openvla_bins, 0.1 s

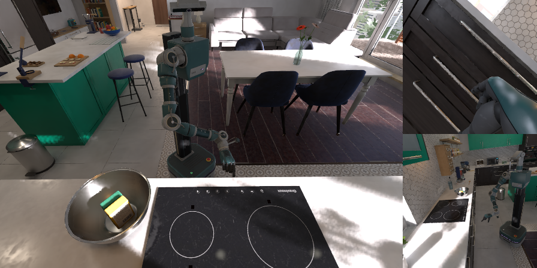R 172 233 1081, 7 96 25, 23 23 -94, 65, tips 15 -8 124, 15 100 125, 6 43 74, -10 40 66, -22 39 60. Camera 1554, -1 -77 -64

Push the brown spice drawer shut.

done
